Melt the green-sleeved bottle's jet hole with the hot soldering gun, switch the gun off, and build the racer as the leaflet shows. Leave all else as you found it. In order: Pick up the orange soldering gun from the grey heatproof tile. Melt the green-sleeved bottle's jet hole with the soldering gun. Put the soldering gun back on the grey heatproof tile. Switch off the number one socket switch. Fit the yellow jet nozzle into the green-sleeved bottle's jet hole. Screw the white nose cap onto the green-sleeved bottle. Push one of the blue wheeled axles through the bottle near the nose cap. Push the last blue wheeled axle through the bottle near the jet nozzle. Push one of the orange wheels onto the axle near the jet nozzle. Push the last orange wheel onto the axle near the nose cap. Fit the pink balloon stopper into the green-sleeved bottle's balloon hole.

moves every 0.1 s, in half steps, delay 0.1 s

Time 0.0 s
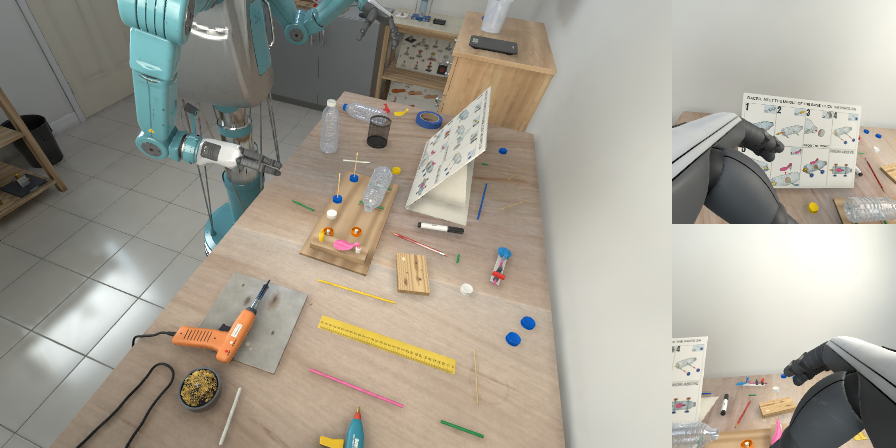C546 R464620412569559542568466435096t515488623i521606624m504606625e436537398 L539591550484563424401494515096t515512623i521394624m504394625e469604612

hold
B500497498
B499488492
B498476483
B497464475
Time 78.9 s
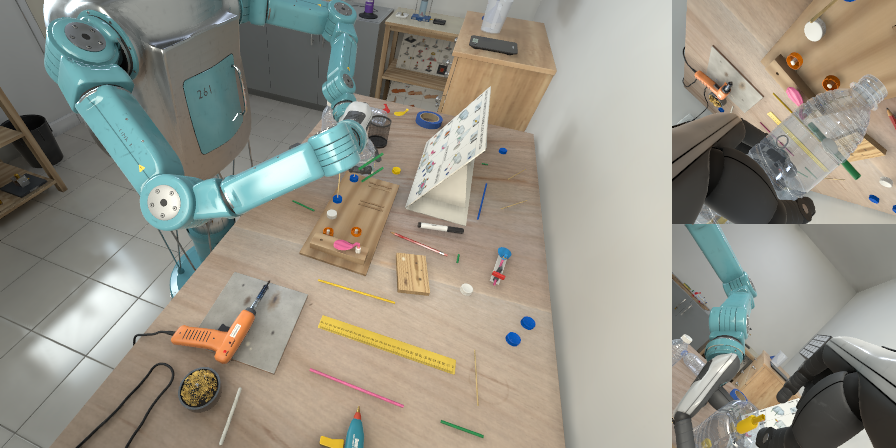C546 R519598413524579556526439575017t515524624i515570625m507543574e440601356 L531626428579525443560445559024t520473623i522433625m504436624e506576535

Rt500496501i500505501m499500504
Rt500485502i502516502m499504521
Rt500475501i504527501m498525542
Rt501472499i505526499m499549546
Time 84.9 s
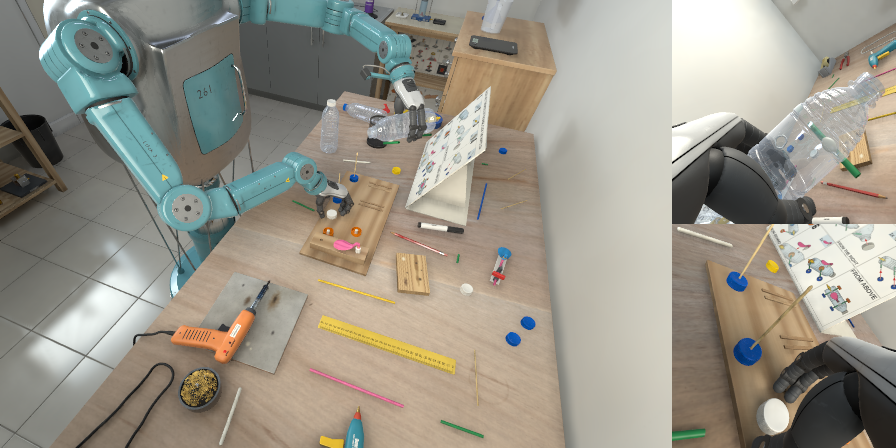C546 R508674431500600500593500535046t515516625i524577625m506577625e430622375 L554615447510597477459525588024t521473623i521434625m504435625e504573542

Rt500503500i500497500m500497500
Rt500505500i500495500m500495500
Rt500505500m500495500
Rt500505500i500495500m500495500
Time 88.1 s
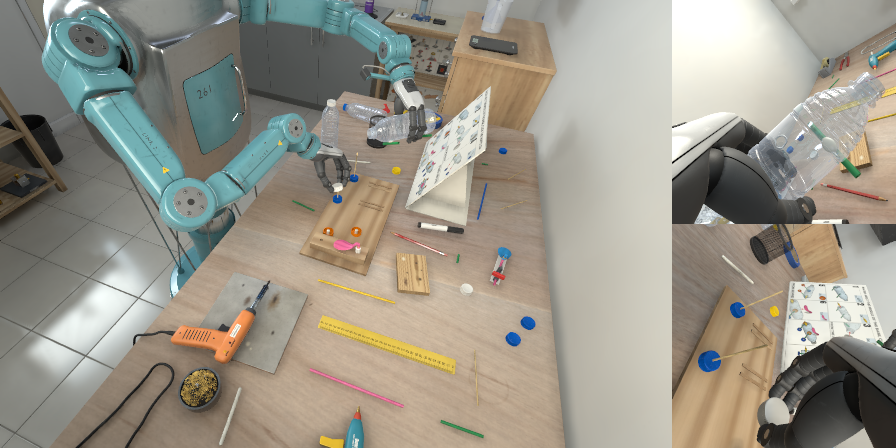C546 R510646430533591473570496572024t515527624i525566625m506566625e437613367 L554615446510597477459525588024t521473623i521434625m504435625e505573541

R500476500480474484500 L499498499
R501476499480474484500 L499498499
R500476497480476484500e510474480 Li499509498
R499474499480476484500 L500500497
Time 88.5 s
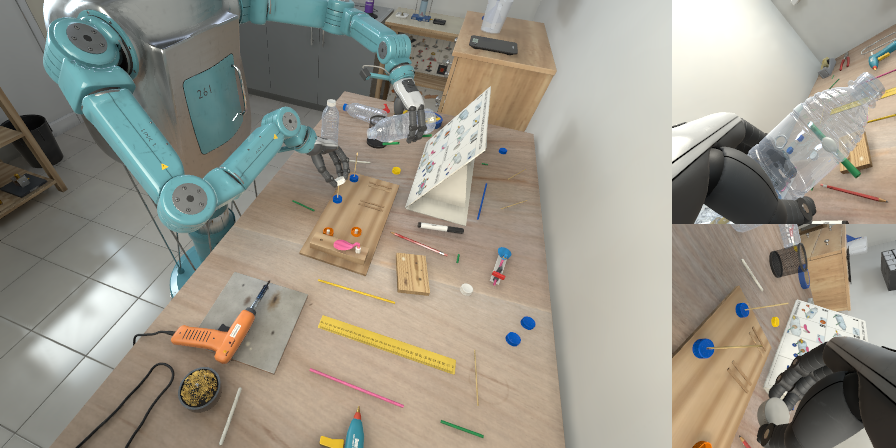C546 R511640430549581468555500584024t515527624i525566625m506566625e439609363 L554615446510597477459525588024t521473623i521434625m504435625e505573541

R500476497480474484500
R501476499480474484500
R501476499480476484500 L500498497
R500476497478476485500
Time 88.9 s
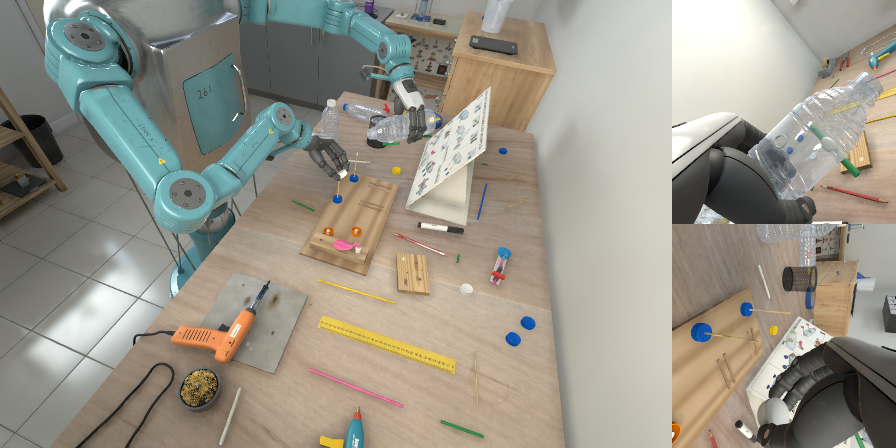C546 R511635429563570467541507591024t515527624i525566625m506566625e440604359 L554615445510597477459525588024t521473623i521433625m504435625e505573540

R500476497478476485500
R500476497480474484500 L499500499
R501480496480474484500
R500484494480476484500t502511497i498494499 L500500497
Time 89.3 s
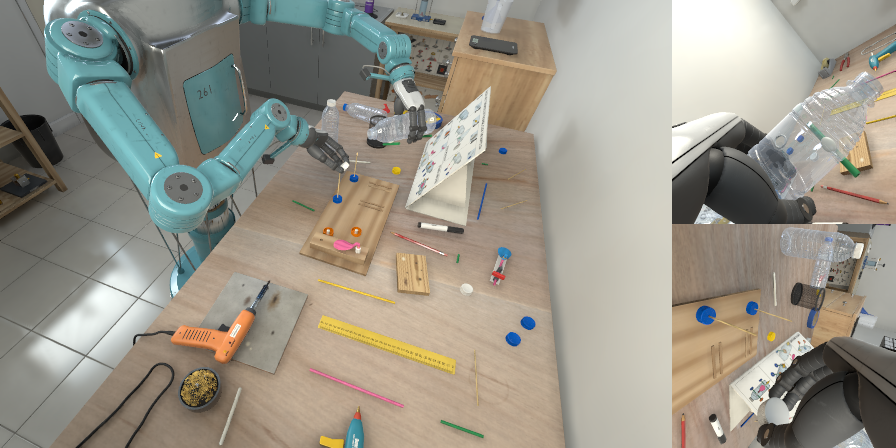C546 R512629429577557470525518595024t515527624i525566625m506566625e441599355 L554615445510597477459525588024t521473623i521433625m504435625e505573540

R500484494480476484500
R500484494480474484500 L500500497
R498484493480474484500
R498484493480474484500
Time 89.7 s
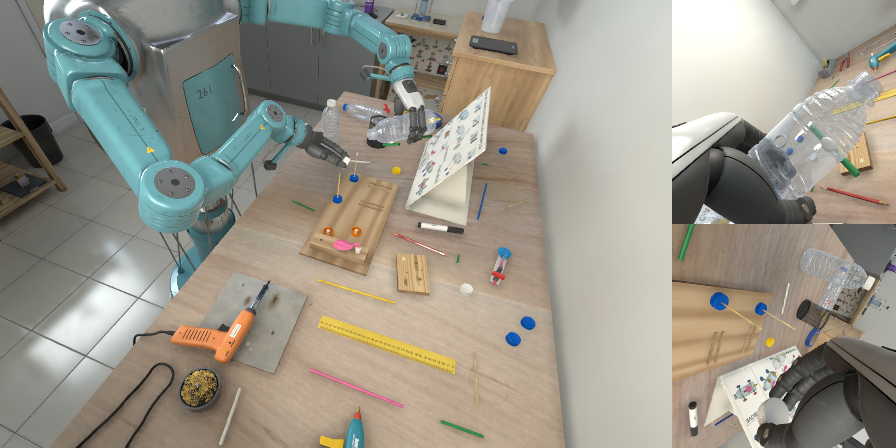C546 R512625428589541479508532594024t516527624i523566625m506566625e441594351 L554615444510597477459525588024t521473623i521433625m504435625e505573540

R500486494480476484500 L499498499
R500486494480476484500 L500498497
R500486494480474484500
R500486494480474484500 L500500497
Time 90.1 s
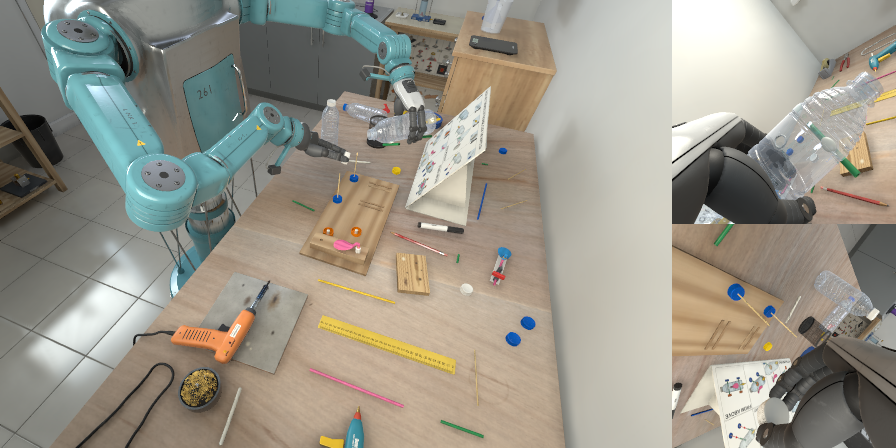C546 R512622427595529489497544590024t516527624i523566625m506566625e439588347 L554615444510597477459525588024t521473623i521433625m504435625e505573539

R501484493480476484500
R501484493480476484500 L499500499
R501486493478474485500 L499500499
R501486493478474485500 L500500497
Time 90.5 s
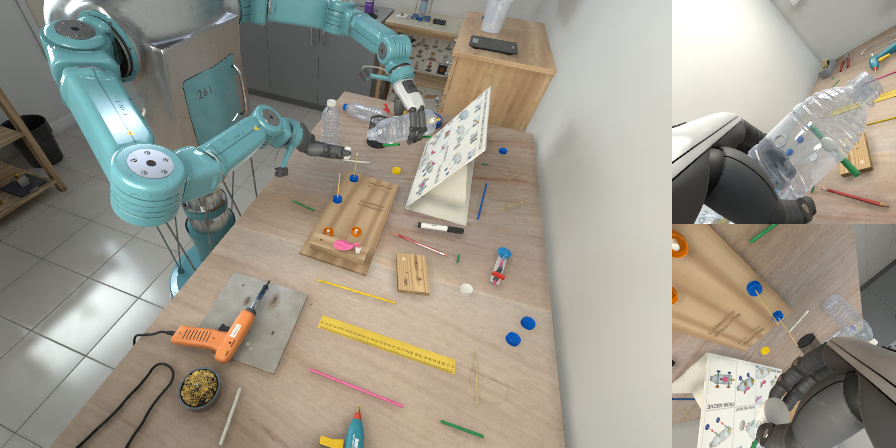C546 R512618426599516504488558580024t517527624i523566626m506566625e438581343 L554615444510597477459525588024t521473623i521433625m504435625e505573539

R501484493480476484500
R502484491480476484500t500511497 L500498497
R502484491480474484500
R501484493480474484500
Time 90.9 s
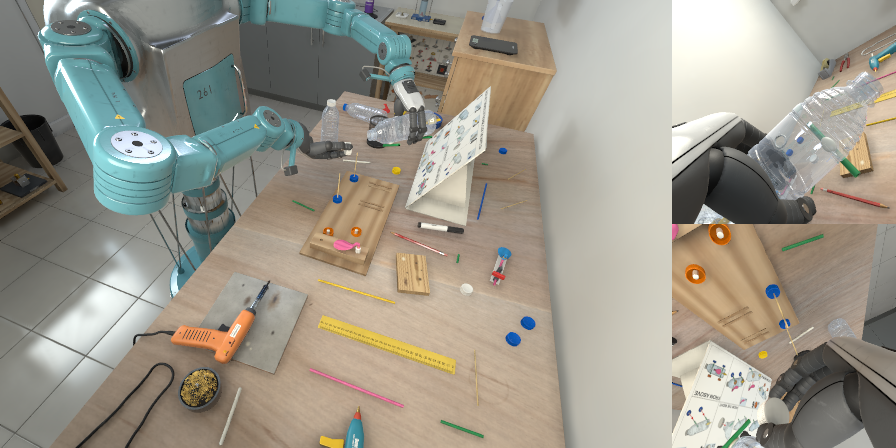C546 R513614425597505522481573565024t516527624i523566625m506566625e438573341 L553614443510597477459525588024t521473623i521433625m504435625e506573539

R503484494480476484500 L499500499
R507484495481476485500
R518486501482480487500 L500500497
R529488507487486491500
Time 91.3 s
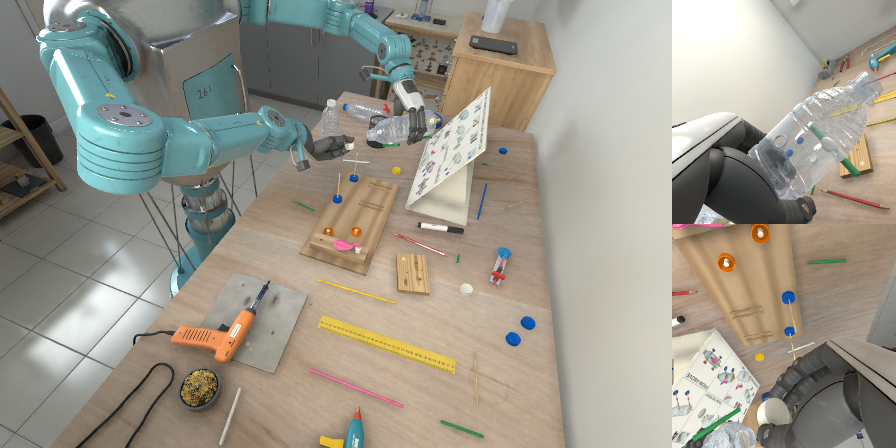C546 R514610425592498539480584551024t516527624i523566625m506566625e438563340 L553614443510597477459525588024t521473623i521433625m504435625e506573539

R532494513493492496500
R529498513496496499500
R516498509
R504500504500500500500
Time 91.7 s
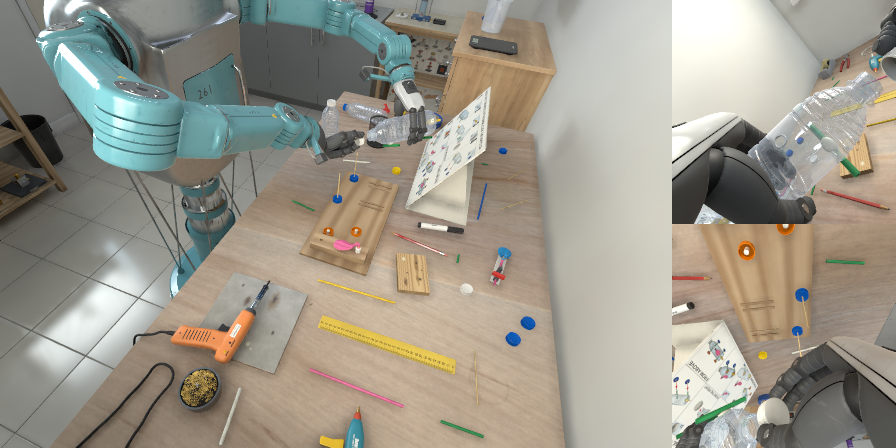C546 R519609427589497545480587545024t516527624i523566625m506566625e443557344 L553614442510597477459525588024t521473623i521433625m504435625e506573538

R500500500
hold
hold
R504498498t499511497
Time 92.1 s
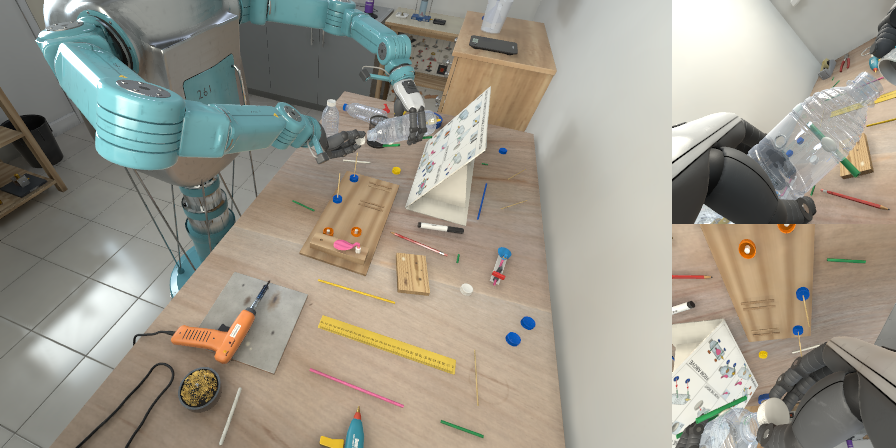C546 R520609428589497545480587545024t516527624i523566625m506566625e444557345 L553614442510597477459525588024t521473623i521433625m504435625e506573538

R508494497499500501500
R513492501499498504500
R516492504499498504500
R519496503
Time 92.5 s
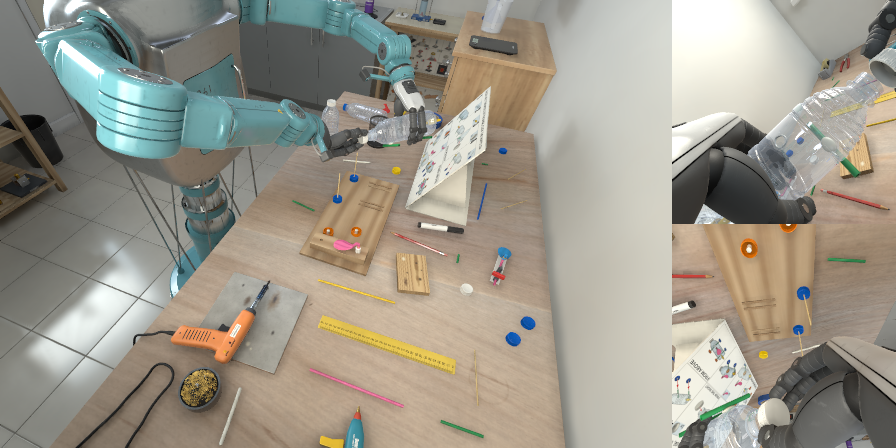C546 R522608428589499545478587544024t515527624i523566625m506566625e445554346 L553614442510597477459525588024t521473623i521433625m504435625e506573538

R514498505
R514500505t502511498
R512500505
R509500505
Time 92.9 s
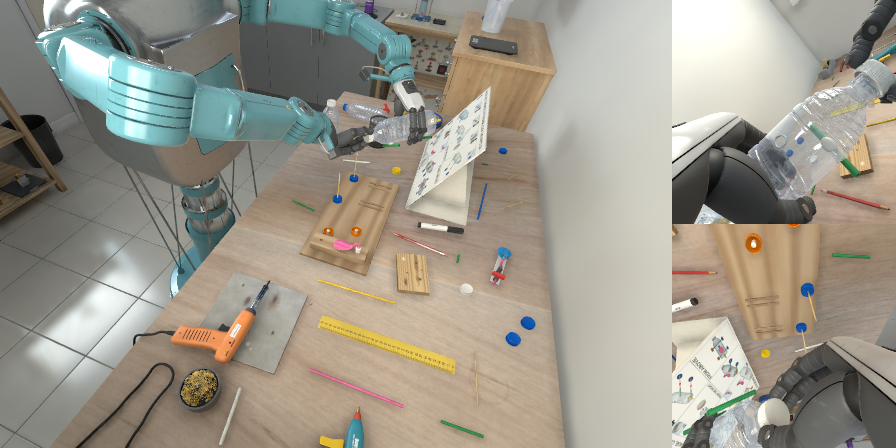C546 R525607429589500546478587544024t515527624i523566625m506566625e447552349 L553614442510597477459525588024t521473623i521433625m504435625e506573538

R506500503
hold
hold
Rt501514496i500493498m500493497 L499500499t498488497i500511498m500502499
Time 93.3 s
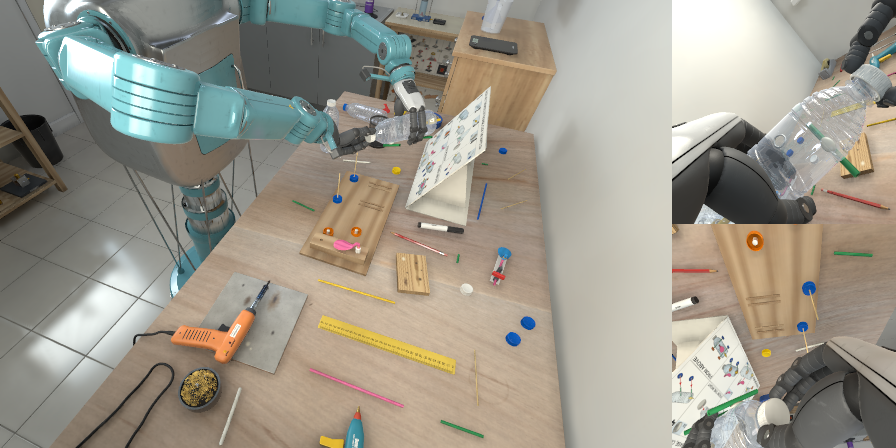C546 R526608429589500546478587544024t515527625i523566625m506566625e448551350 L554614443510597477459525588024t521473623i520433625m504435625e506573538

R501500501501500501500t502522493i499489497m499489496 Lt499479494i500516496m500505498
R501500501519500509500t503526491i498487496m499487495 Lt500478493i500517495
R503500500541500521500t503526491i498487496 Lt502478493i500518494m500505498
R501500499568500535500 L499500499
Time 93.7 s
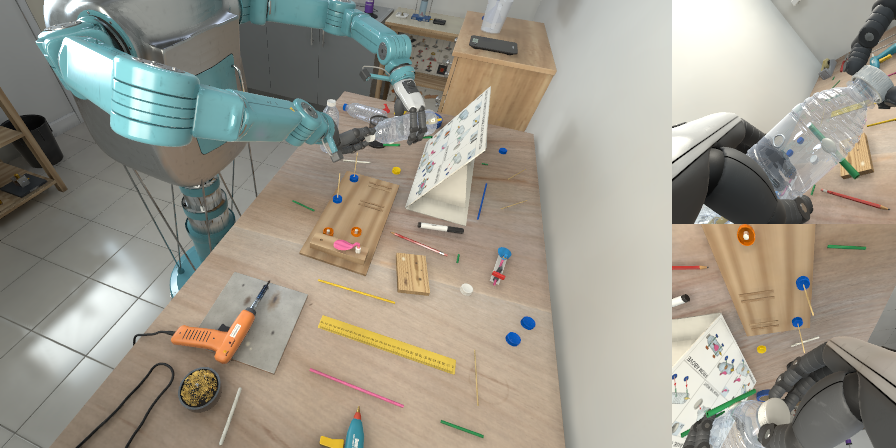C546 R526608430589500546475584548022t515528624i524565625m506566625e448552349 L553614442510597477459525588021t520471623i521434625m504436624e506573538

R501500499590500544500
R501500499598500547500
R503500497600500548500
R503498500600500548500
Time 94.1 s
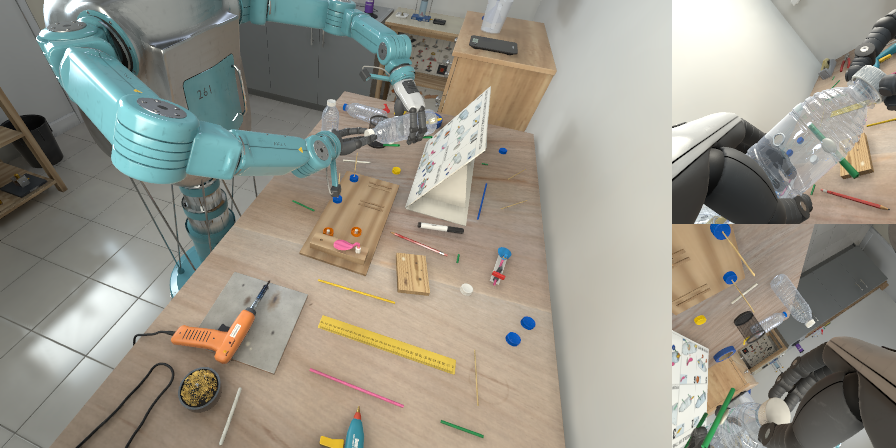C546 R526608429589500546456524586022t515528624i524565625m506566625e446563346 L553614442510597477459525588019t520470622i521435624m504437624e506573538

R503498500601500550500e499584518
R501500499601500550500
R501500499600502548500
R501502499600502548500
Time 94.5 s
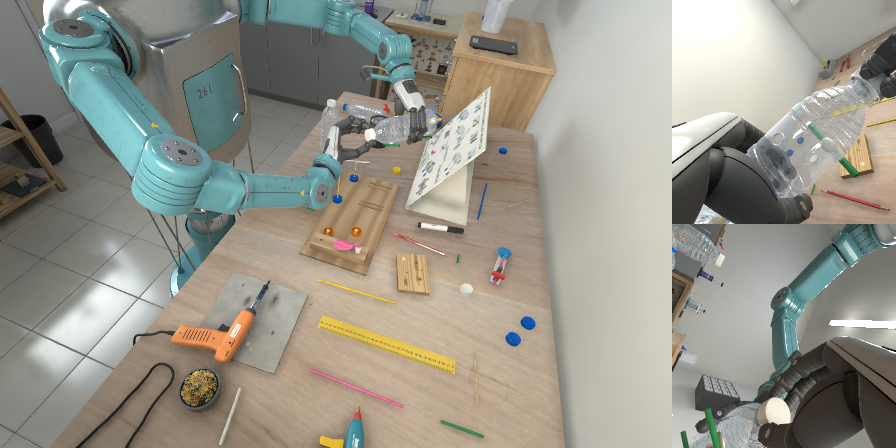C546 R526608429589501546461446575022t515528624i524565625m506566625e445581349 L553614442510597477459525588019t520470622i521435624m504437624e506572538

R501500499601502550500e490578534
R501500501601500550500
R501500501598502550500
R500500500598502550500
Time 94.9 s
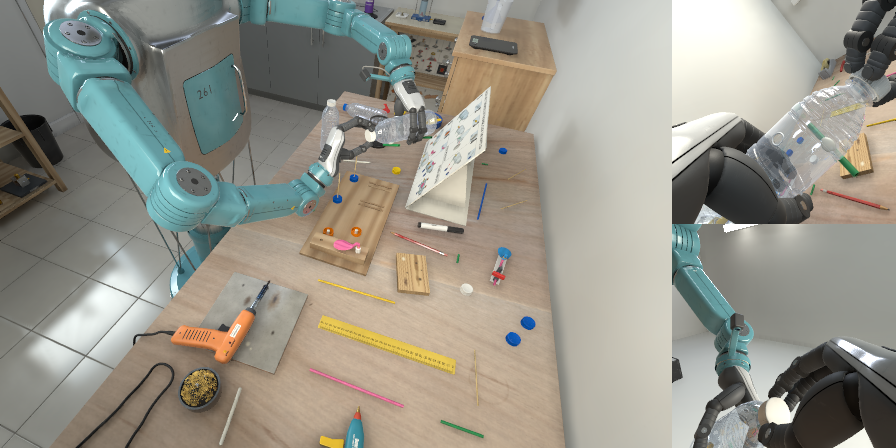C546 R526608429589500546492402516022t515528624i524565625m506565625e443597356 L553614442510597477459525588019t521470622i521435624m504437624e506573538

R500500500598502550500e479556535
R500502500597502548500
R501502501597500548500
R501500499597500548500e480540533
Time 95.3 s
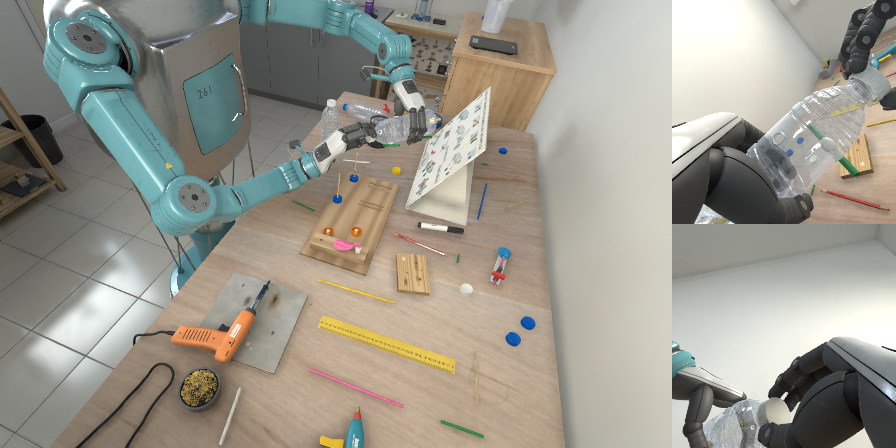C546 R526608429589500546527419448022t515528624i524565625m506565625e438610363 L553614442510597477459525588019t521470622i521435624m504437624e506573538

R500500500594502548500
R501500501577502541500
R501500501556500527500
R500500500530500514500
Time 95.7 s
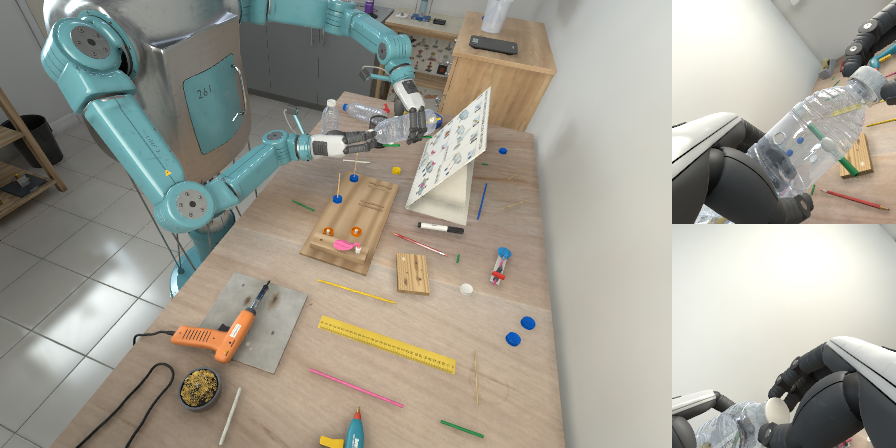C546 R526607429589500546544476414022t515528624i524565625m506565625e434618370 L553614442510597477459525588019t521470622i521435624m504438624e506572538

hold
hold
hold
hold
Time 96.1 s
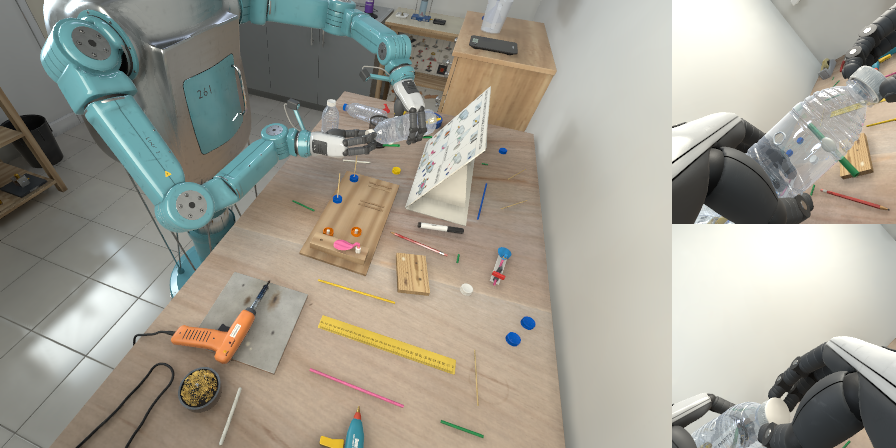C546 R526608429589500546545485412022t515528624i524565625m506565625e433619371 L553614442510597477459525588019t521470622i521435624m504438624e506572538

Rt503520494i498490497m500490497
Rt501507499i499496499m500497499
Rt500499500i500501500m500501500
Rt500499500m500501500
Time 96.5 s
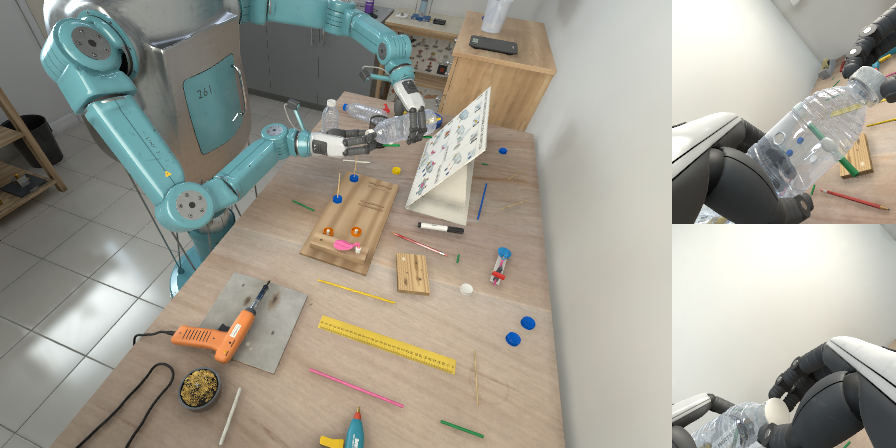C546 R526608429589500546545485412024t515527625i524565625m506566625e433619371 L553614442510597477459525588019t521470622i521435624m504437624e506572538

Rt500499500i500502500m500502500
Rt500499500i500503500m500502500
Rt500495500i500506500m500506500
Rt501492499i500507500m500507500 Lt502481494m500502499
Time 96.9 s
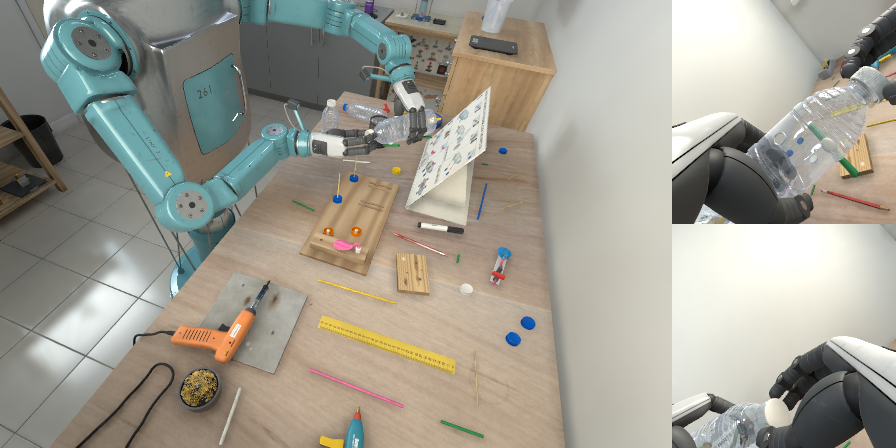C546 R526608429589500546545485412029t515524625i524568625m506568625e433619371 L553614442510597477459525588019t521470622i521435624m504438624e506572538

hold
Rt500497500m501503500
R500500500497500500500
R500500500481500491500e508490491
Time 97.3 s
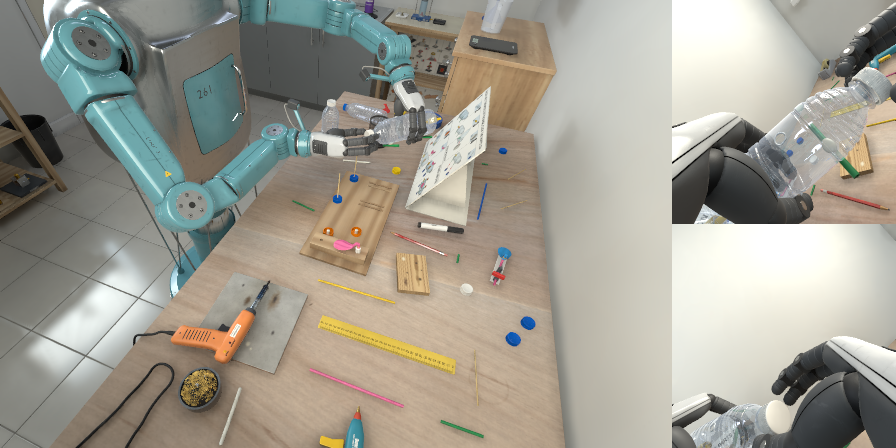C546 R526608429589500546545485412042t515518624i524574625m506575625e433619371 L553614442510597477459525588019t521470622i521435624m504437624e506573538

R500500500459500479500t500501500
R500500500432500465500
R500500500413500455500
R500502500403500452500e520460467
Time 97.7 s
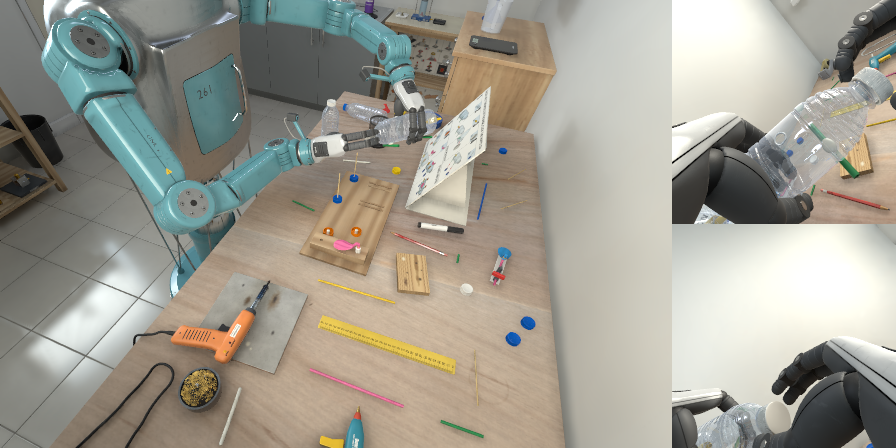C546 R526607429589500545538446425041t515518624i524574625m507575625e435616368 L553614442510597477459525588019t521470622i521435624m504437624e506573538

R500502500403500452500
R501500499403498452500
R500500500403498452500e525444464
R500500500402500450500
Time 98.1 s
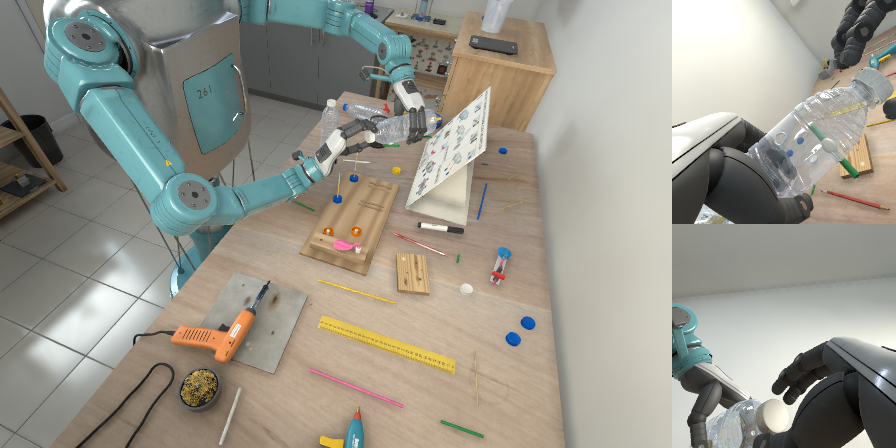C546 R526608429589500545509402483041t515518624i524574625m507575625e439608361 L553614442510597477459525588019t521470622i521435624m504437624e506572538

R500500500402500450500
R500498500403500452500e518426465
R500498500403498452500
R501498499403498452500
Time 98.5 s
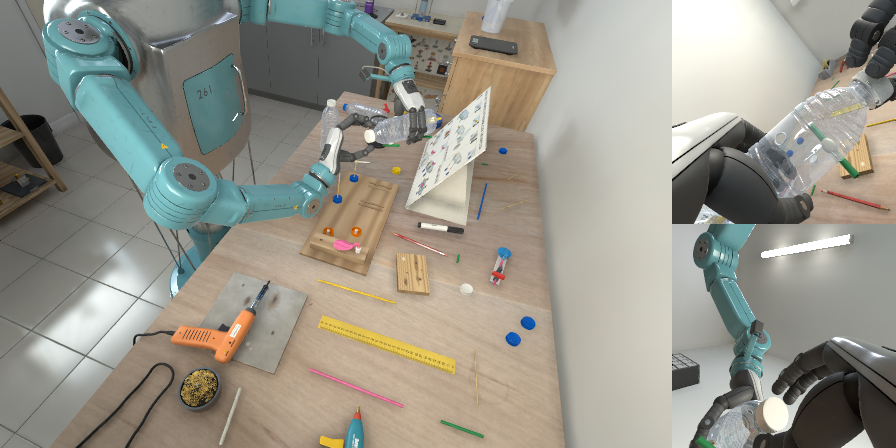C546 R526607429589499545473419552041t515518624i524574625m507575625e443594354 L553614442510597477459525588019t521470622i521435624m504437624e506572538

R501500499402500453500
R500498500402500453500e507410474 Lt503480494m500502500
R499498501403500452500
R500500500403500452500
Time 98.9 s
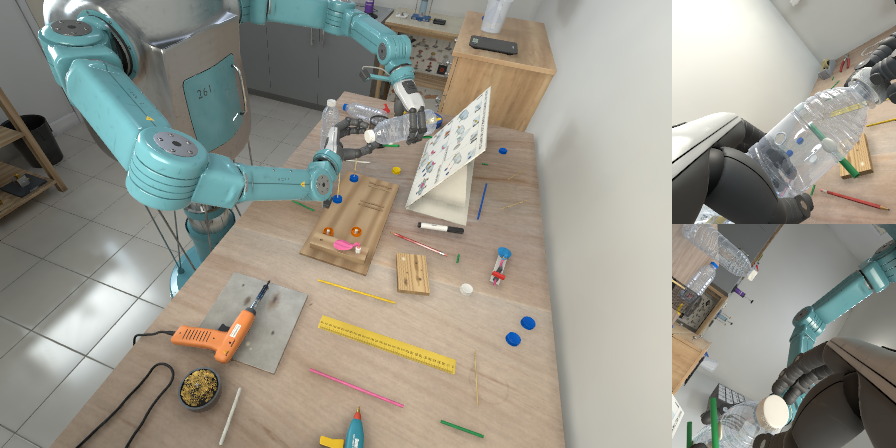C546 R526607429589500545455486588041t515518624i524574625m507575625e445577348 L553614442510597477459525588019t521470622i521435624m504437624e506573538

R500500500402500453500
R500498500402500453500
R499500501402500453500
R501500501402500453500
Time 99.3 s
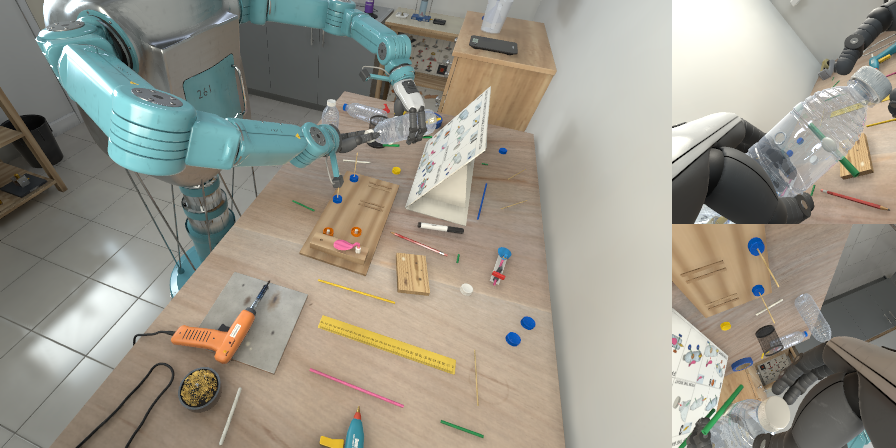C546 R526607429589499546465562570041t515518624i524574625m507575625e446560346 L553614442510597477459525588019t522470622i521435624m504437624e506573538

R501500501406500454500e527434539
R500500500423502462500
R499500499445502474500
R501500499470502486500
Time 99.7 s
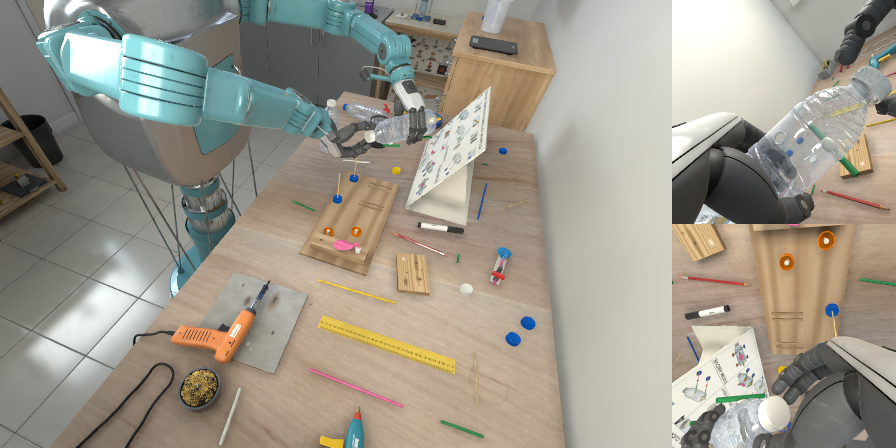C546 R526607429589500546491598518041t515518624i524574625m507575625e450547353 L553614442510597477459525588019t522470622i521435624m504437624e506573538

hold
R501502501
hold
hold
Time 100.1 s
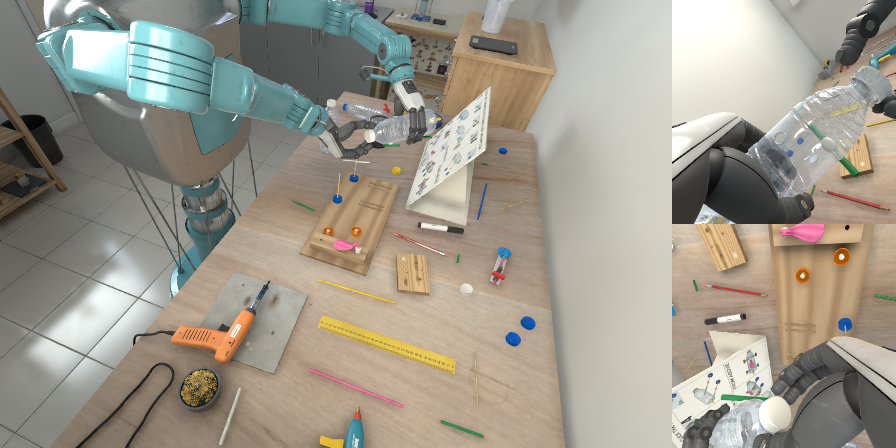C546 R526607429589500546495599510041t515518624i524574625m507575625e452545356 L553614442510597477459525588019t522470622i521435624m504437624e506573538

hold
Rt500505500i500495500m500495500
hold
Rt500505500i500495500m500495500
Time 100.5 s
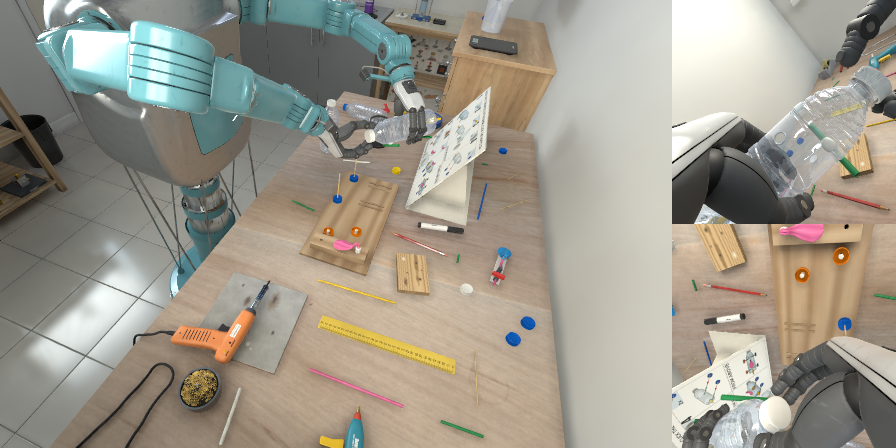C546 R526607430589500546495599510037t515520624i524572625m507573625e452545356 L553614442510597477459525588019t522470622i521435624m504437624e506573538

Rt500504500i500495500m500495500
Rt500504500i500495500m500495500
Rt500504500i500495500m500495500
Rt500501500i500495500m500494500
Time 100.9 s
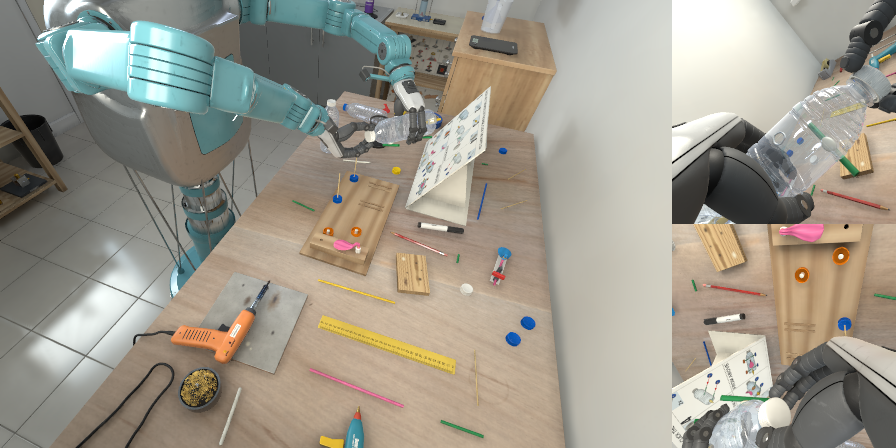C546 R526607430589500546495599510027t515525625i524566626m507567626e452545356 L553614442510597477459525588019t522470622i521435624m504437624e506573538

Rt500505499i499498499m500497499
Rt501516496i498494498m499494497
Rt502526492i498490497m499491495
R500500500510500504500t503526491i498488496m499489495
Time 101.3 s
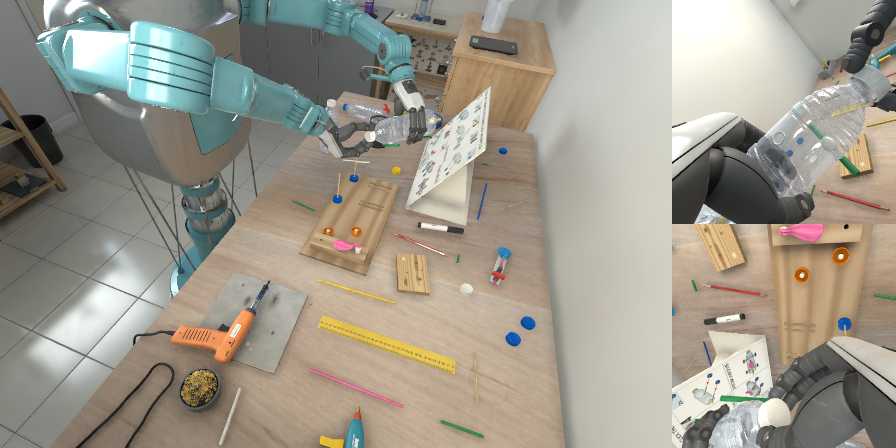C546 R526607429589500546495599510024t515526624i524565625m506565625e452545356 L553614442510597477459525588019t522470622i521435624m504437624e506573538

R500500500527500514500t503526491i498487496m500487495
R500500500551500528500i498486496
R500500500572500537500
R500500500587500542500
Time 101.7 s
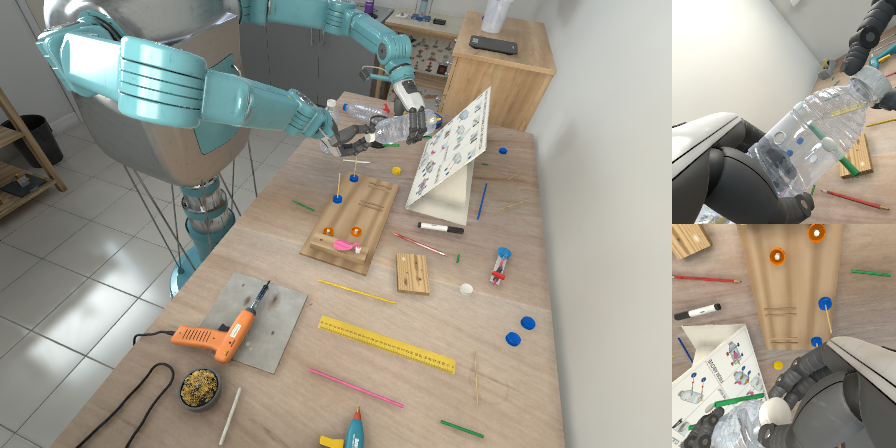C546 R526607430589501545481592536022t515528624i524565625m507565625e450548353 L553614442510597477459525588019t522470622i521435624m504437624e506573538

R500500500592498544500
R500500500591498546500
R500500500590500544500
R500498500591500543500
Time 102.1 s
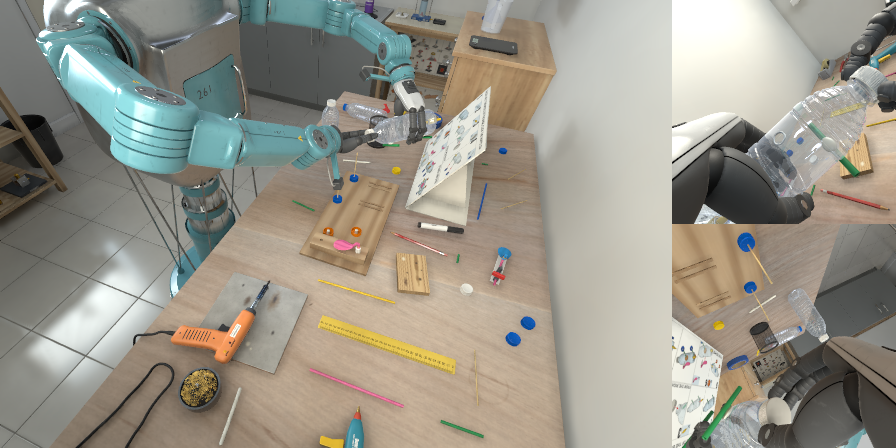C546 R526608430589501546458540581022t515528624i524564626m507565625e446560347 L553614442510597477459525588019t522470622i521435624m504437624e506573538

R499500499592500544500
R500500500591500546500e499576516
R500500500590500544500
R499500501591500543500
